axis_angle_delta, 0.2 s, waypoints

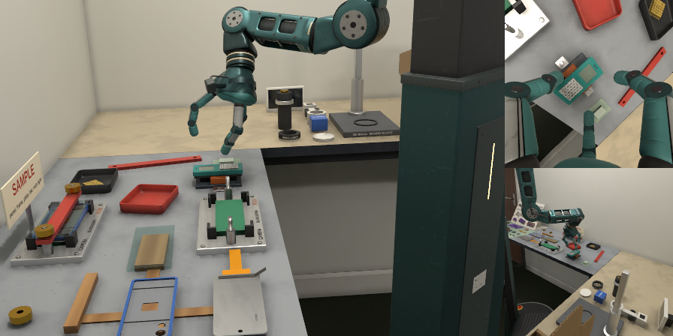R 345 178 102, 27 27 -93, 94 -30 18, 83, tips 0 -50 152, 43 25 153, -43 25 153. Base. Camera -597 905 441, 71 -62 -33, -67 -74 -4

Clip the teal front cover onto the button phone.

position: -1.0 -0.6 2.1; rotation: -0.05 0.05 -1.00 6.5; gripper: 8.3; thumb: 0.0 0.0 0.0; index: 0.0 0.0 0.0; middle: -0.1 0.0 0.0
base: 0.0 0.0 0.0
